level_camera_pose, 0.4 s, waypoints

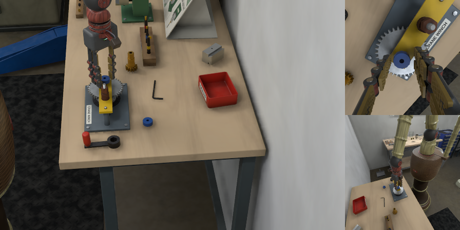R -202 1079 1406, 0 100 0, -76 0 -65, 42. Camera 1181, 1 66 75, 100 -1 0
R450770602500600500424500435042

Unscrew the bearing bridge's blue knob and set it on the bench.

R449770601500600499402500521042
